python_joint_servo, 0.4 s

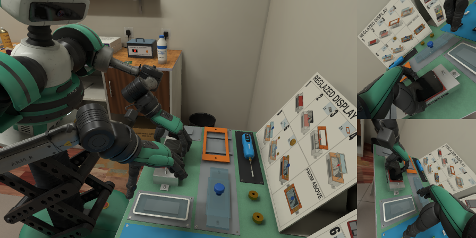R joints 55 82 -33 116 98 -65 -16, 484 -280 120, 1 0 -100, 70 72 1, 96, tips 15 -12 123, 21 106 124, 4 106 125, -13 107 122, -28 104 102. L joints 77 14 -73 108 30 -101 77, 489 -71 48, 2 -1 -100, -100 1 -2, 60, tips 15 -10 124, 23 -85 126, 6 -85 125, -10 -42 57, -22 -41 53. Torso joints 169. Base. Camera 595 -656 513, -12 85 -51, 99 15 1
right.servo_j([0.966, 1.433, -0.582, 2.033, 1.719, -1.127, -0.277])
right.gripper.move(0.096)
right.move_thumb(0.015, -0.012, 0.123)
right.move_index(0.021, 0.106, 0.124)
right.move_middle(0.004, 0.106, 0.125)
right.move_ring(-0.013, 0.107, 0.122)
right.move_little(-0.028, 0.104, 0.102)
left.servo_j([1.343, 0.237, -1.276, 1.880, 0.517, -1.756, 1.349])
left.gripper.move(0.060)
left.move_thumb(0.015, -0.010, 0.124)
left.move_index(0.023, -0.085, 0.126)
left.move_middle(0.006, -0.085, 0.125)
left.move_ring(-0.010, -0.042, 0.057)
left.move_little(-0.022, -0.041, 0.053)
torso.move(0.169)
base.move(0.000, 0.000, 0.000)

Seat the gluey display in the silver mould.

left.servo_j([1.338, 0.237, -1.281, 1.877, 0.511, -1.749, 1.350])
left.gripper.move(0.046)
left.move_thumb(0.015, -0.016, 0.125)
left.move_index(0.024, -0.083, 0.126)
left.move_middle(0.006, -0.081, 0.125)
left.move_ring(-0.011, -0.042, 0.057)
left.move_little(-0.021, -0.041, 0.053)
